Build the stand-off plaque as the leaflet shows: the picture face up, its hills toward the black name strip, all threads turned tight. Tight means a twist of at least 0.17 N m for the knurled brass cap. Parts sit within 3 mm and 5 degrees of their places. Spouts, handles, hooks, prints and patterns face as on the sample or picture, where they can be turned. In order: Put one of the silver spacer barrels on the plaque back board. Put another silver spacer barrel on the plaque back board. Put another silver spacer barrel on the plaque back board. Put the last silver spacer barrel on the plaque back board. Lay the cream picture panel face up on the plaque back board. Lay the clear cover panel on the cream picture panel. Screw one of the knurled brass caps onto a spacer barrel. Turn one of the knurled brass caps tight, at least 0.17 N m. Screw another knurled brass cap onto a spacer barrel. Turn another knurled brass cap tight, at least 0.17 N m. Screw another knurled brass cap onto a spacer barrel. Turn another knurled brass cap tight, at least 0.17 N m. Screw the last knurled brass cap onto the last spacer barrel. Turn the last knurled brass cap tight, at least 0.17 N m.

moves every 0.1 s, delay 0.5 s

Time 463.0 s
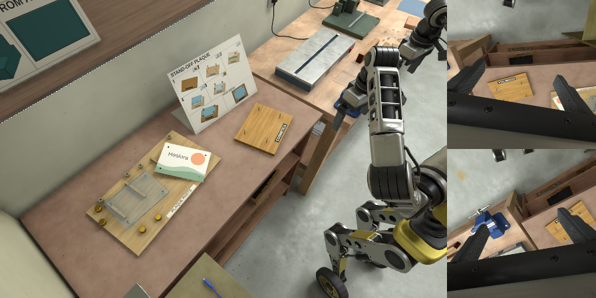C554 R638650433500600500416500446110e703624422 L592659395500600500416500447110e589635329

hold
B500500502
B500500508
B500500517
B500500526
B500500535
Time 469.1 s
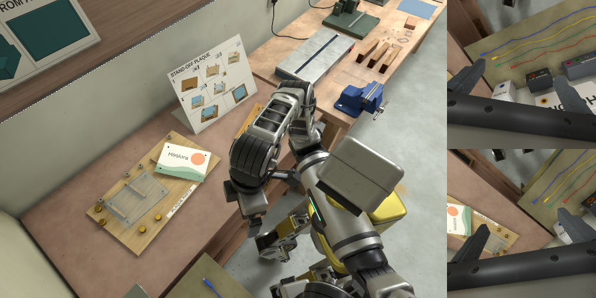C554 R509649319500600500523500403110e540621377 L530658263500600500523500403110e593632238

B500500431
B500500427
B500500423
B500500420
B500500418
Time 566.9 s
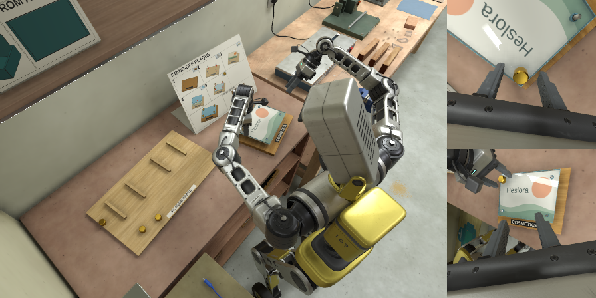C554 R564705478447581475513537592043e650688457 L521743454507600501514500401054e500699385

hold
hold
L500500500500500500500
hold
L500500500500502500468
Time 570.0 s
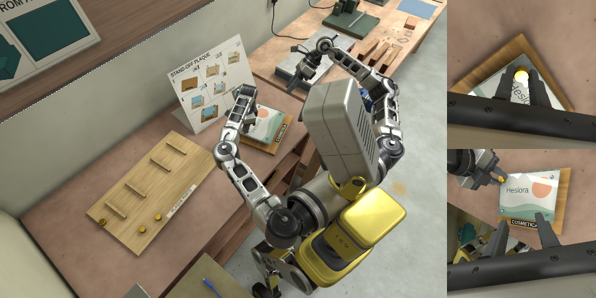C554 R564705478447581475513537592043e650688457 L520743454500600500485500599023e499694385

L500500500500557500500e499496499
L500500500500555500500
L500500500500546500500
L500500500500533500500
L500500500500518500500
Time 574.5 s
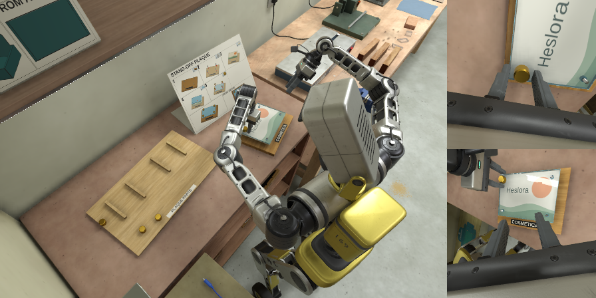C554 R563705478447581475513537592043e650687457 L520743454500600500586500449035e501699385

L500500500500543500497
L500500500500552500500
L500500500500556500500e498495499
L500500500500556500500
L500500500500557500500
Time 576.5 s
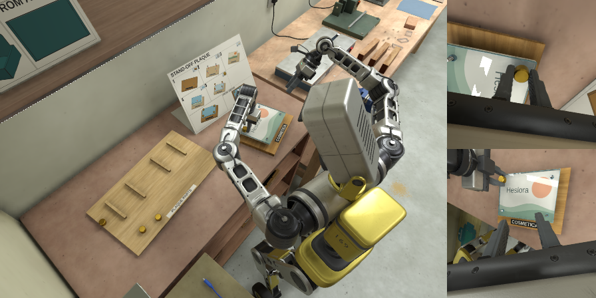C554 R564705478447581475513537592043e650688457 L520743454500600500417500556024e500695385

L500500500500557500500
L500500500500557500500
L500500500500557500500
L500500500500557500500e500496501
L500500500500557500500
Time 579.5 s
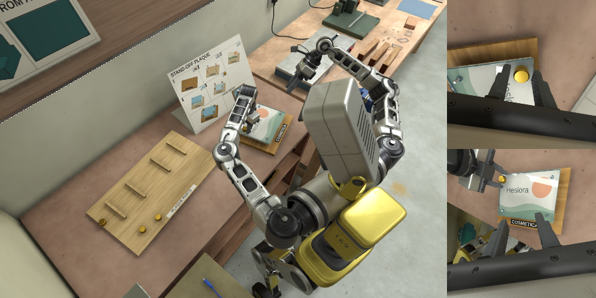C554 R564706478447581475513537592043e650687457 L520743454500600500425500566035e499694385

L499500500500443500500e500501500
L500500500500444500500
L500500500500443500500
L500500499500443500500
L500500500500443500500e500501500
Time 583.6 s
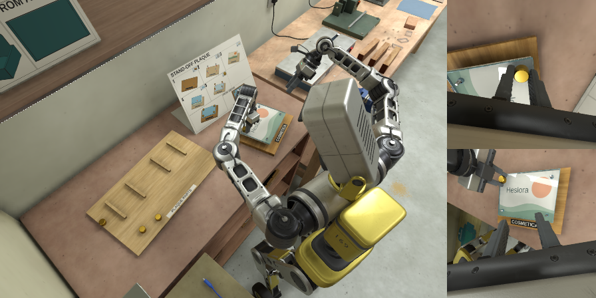C554 R564706478447581475513537592043e650688457 L520743454500600500444500583023e499694385

L499500500500557500500
L499500500500556500500e499497499
L499500500500555500500
L500500500500548500500
L500500500500539500504
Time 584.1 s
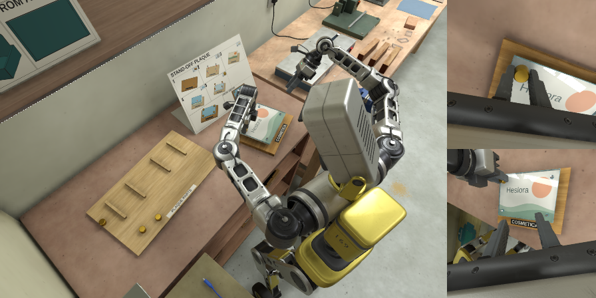C554 R564705478447581475513537592043e650688457 L520743454500600500543500590023e499693385

L500500500500530500500
L500500500500524500500
L500500500500516500500
L500500500500510500500
hold
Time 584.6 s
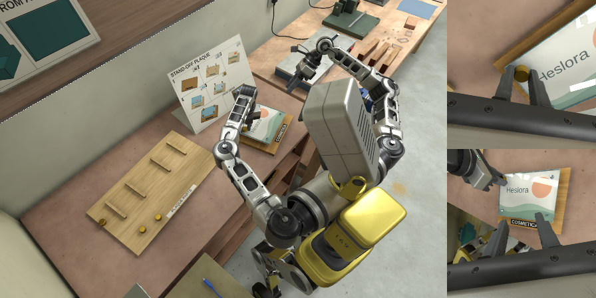C554 R564706478447581475513537592043e650687457 L520743454500600500598500518023e499692385

hold
hold
L500500500500497500512
L500500500500490500500e499496499
L500500500500472500500
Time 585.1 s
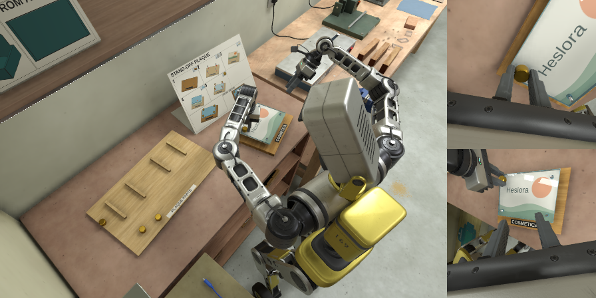C554 R564706478447581475513537592043e650687457 L520743454500600500599500485023e499693385

L500500501500454500500
L500500500500446500500
L500500500500444500500
L500500500500443500500e499501498
L500500500500443500500
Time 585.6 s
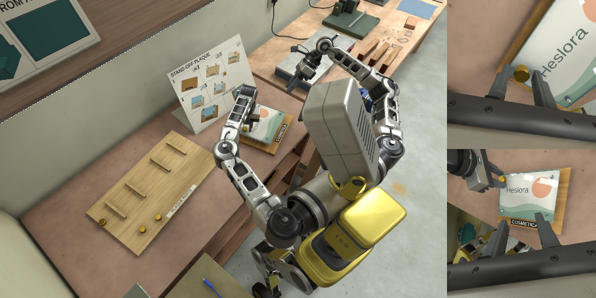C554 R564706478447581475513537592043e650687457 L520743454500600500600500496035e499692385

L500500500500444500500
L500500500500444500500e500501500
L500500500500444500500
L500500500500444500500
L500500500500444500500e500501500
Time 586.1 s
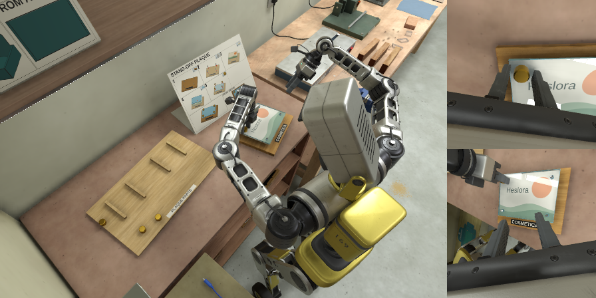C554 R564705478447581475513537592043e650687457 L520743454500600500566500575035e499693385

L500500500500443500500
L500500500500443500500
L500501500500444500500
L500500500500444500500e500500500
L500500500500444500500
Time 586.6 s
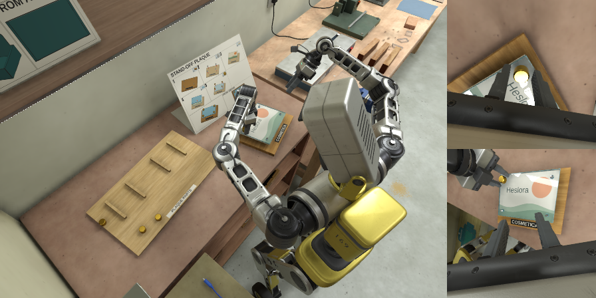C554 R564705478447581475513537592043e650687457 L520743454500600500460500592035e499694385

L500499500500443500500
L501500500500443499500
L500500500500444500500e500501499
L499500500500444500500
L500500500500444500500
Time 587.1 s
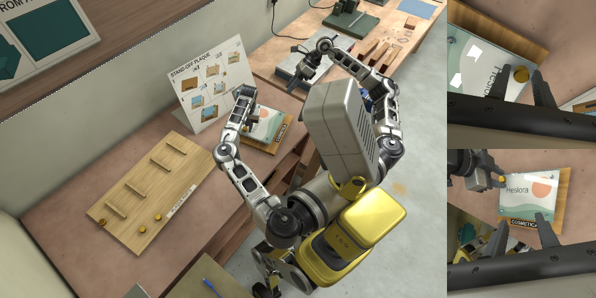C554 R564706478447581475513537592043e650687457 L520743454500600500401500512035e500695385

L500500500500444500500
L500500500500443500500e500501499
L500500500500445500500
L500500500500455500500
L500501500500467500500
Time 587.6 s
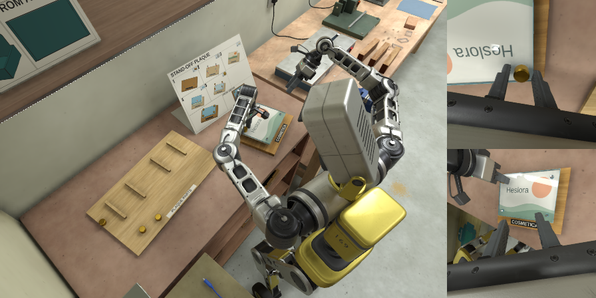C554 R564705478447581475513537592043e650688457 L520743454500600500439500421035e500696385

L500500500500482500500
hold
hold
hold
L500500500500510500487
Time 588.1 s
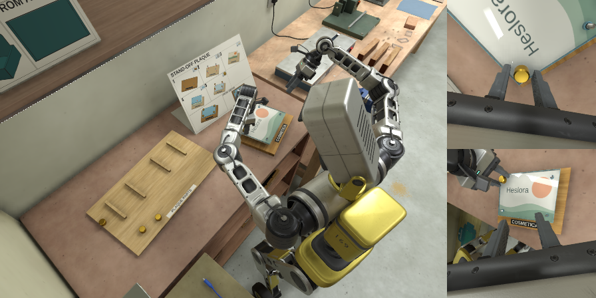C554 R564705478447581475513537592043e650687457 L520743454500600500527500404035e501697386

L500500500500521500500
L500500500500536500500
L500500500500549500500e498495499
L500500500500556500500
L500500500500557500500
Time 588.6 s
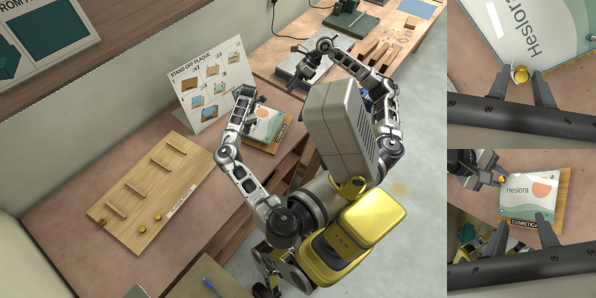C554 R564706478447581475513537592043e650687457 L520743454500600500535500406035e501698386

L500500500500557500500
L500500500500557500500
L500500500500557500500e498495499
L500500500500557500500
L500500500500557500500
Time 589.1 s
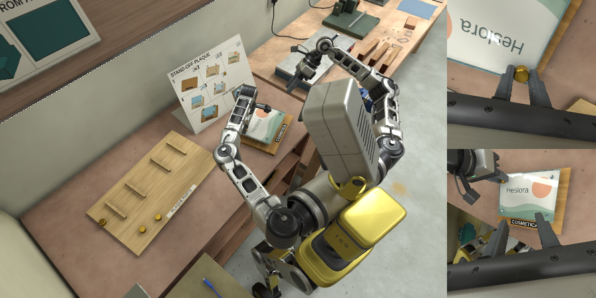C554 R564705478447581475513537592043e650687457 L520743454500600500458500409024e500696385

L500500500500557500500
L500500500500557500500
L500500500500557500500e499495500
L500500500500557500500
L500500500500557500500
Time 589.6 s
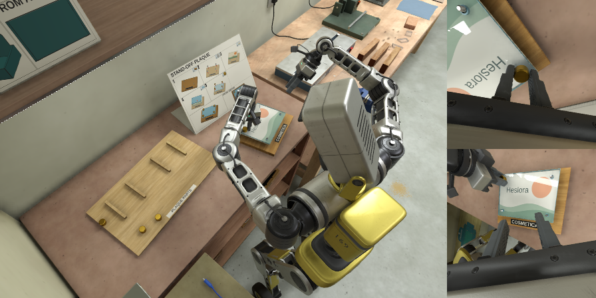C554 R564706478447581475513537592043e650688457 L520743454500600500402500481024e500695385

L500500500500557500497
L500500500500557501500
L500500500500557501500
L500500500500558500500e500495501
L500500500500558500500
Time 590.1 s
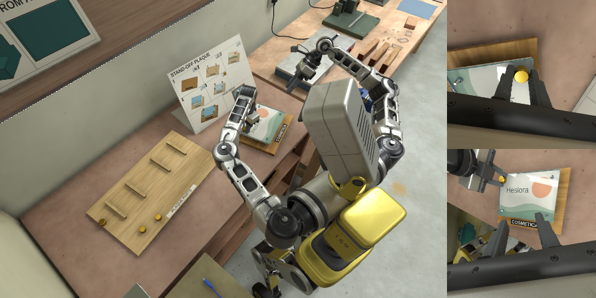C554 R564705478447581475513537592043e650688457 L520744454500600500442500582024e499694385

L499500500500557500500
L500500500500557500500
L500500500500556500500
L500500500500549500500
L500500500500540500492e499496499
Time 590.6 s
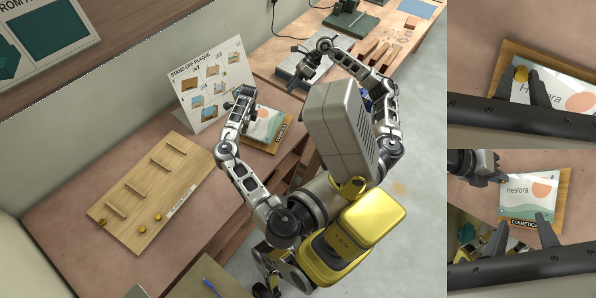C554 R564705478447581475513537592043e650687457 L520744454500600500542500591024e499693385

L500500499500531500500
L500500500500524500500
L500500500500517500504
L500500500500511500500
L500500500500506500500
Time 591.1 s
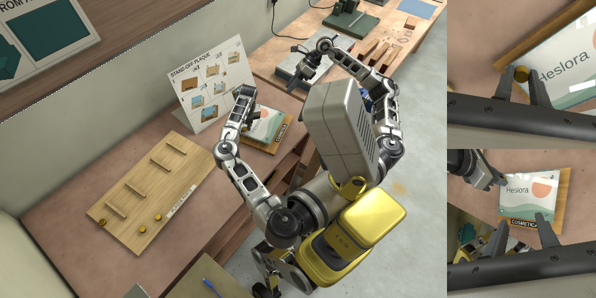C554 R564706478447581475513537592043e650687457 L520744454500600500598500518024e499693385

hold
hold
hold
hold
L500500500500497500512
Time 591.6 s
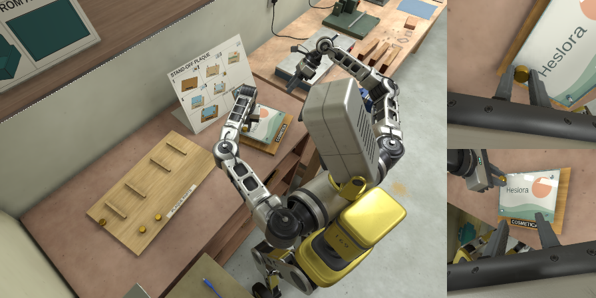C554 R564706478447581475513537592043e650687457 L520744454500600500599500486024e499692385

L500500500500491500500
L500500499500473500500
L500500500500455500500
L500500500500446500500e500500500
L500500500500444500500
L500500500500443500500
L500500500500444500500
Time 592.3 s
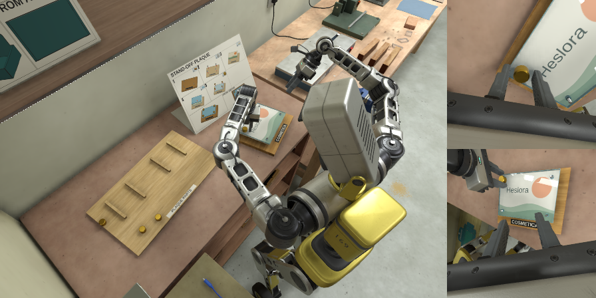C554 R564705478447581475513537592043e650687457 L520744454500600500599500488035e499692385

L500500500500444500500e500499501
L500500500500446500500
L499500500500455500500
L500500500500467500500
L500500500500482500500
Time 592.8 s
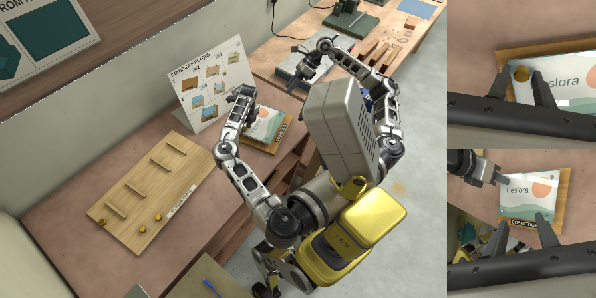C554 R564705478447581475513537592043e650687457 L520743454500600500574500567035e499693385

hold
hold
L500500500500511500487
L500500500500524500500
L500500500500539500500
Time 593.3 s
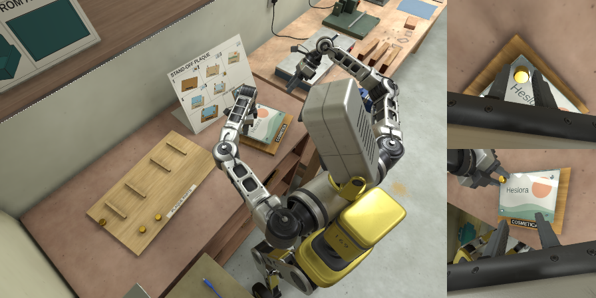C554 R564705478447581475513537592043e650688457 L520744454500600500486500599035e499694385

L500500500500550500497e499496499
L500500500500555500500
L500500500500557500500
L500500500500558500500
L500500500500556500500
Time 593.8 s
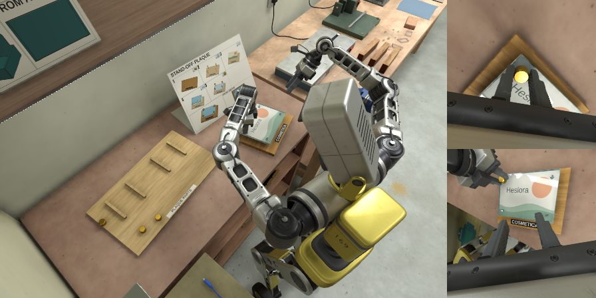C554 R564705478447581475513537592043e650688457 L520744454500600500497500600024e499694385

L500500500500549500500e500498500
L500500499500540500490
L500500500500531500500
L500500500500524500500
L500500500500517500500
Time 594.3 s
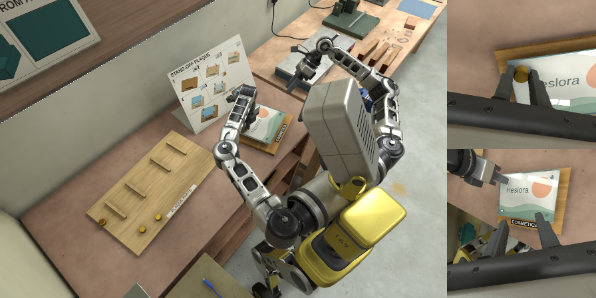C554 R564706478447581475513537592043e650687457 L520744454500600500575500566024e499693385

L500500500500511500500
L500500500500506500500
hold
hold
L500500500500502500519
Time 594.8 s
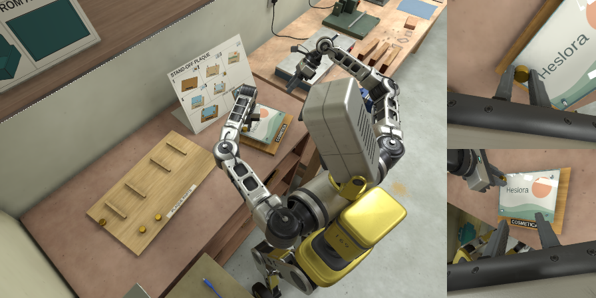C554 R564706478447581475513537592043e650687457 L520744454500600500600500495023e499692385

hold
hold
hold
hold
hold
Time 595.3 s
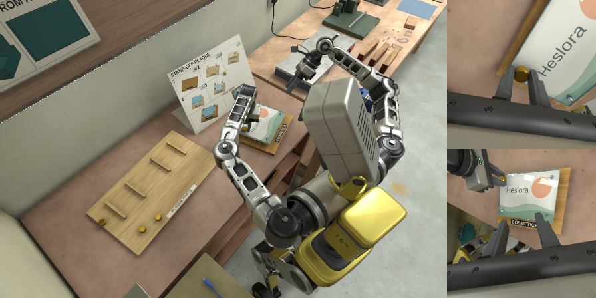C554 R564706478447581475513537592043e650687457 L520744454500600500599500486023e499692385

L495486496500496500500
L489474491501492500500e485485492
L476475482502489500500
L464485473502487500500
L457493468502485500500
L457498467502485500500
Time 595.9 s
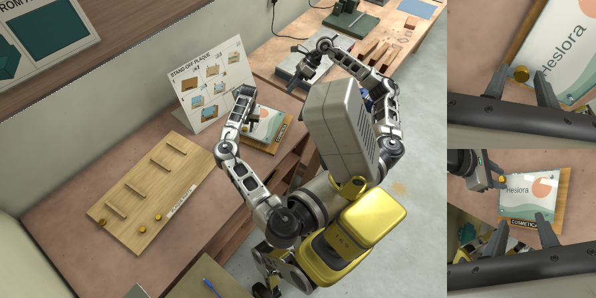C554 R564706478447581475513537592043e650687457 L520743454500600500599500485042e499692385

L457500466502485500500e466502460
L456500466502485500500e470499459
L456500467502485500500
L457500467502486501500
L457500467502486501500
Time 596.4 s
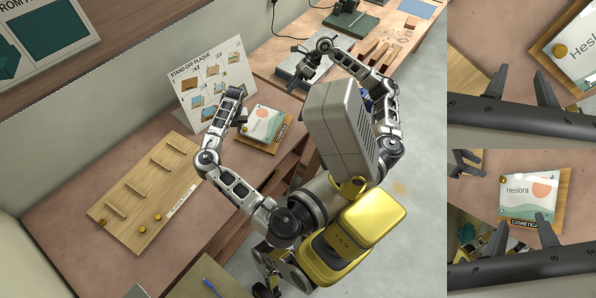C554 R563705478447581475513537592043e650687457 L504734442499600504600500508042e484689374

L456500467502485501500
L456500467501485501500
L456500467501485501500
L456500467502485501500
L456500466502485501500e495496464
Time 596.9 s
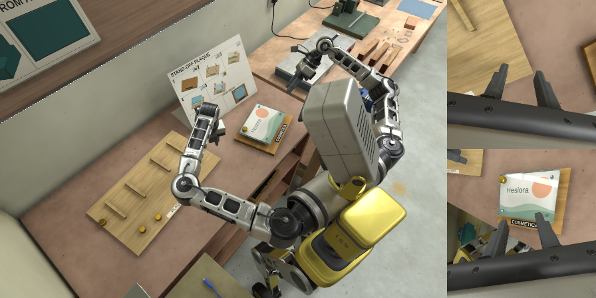C554 R564705478447581475513537592043e650687457 L480734424497600508594500535042e469690351

L456500466502486502500
L456500467502486502500
L456500467501485502500
L455500466501485502500
L456500466501485502500
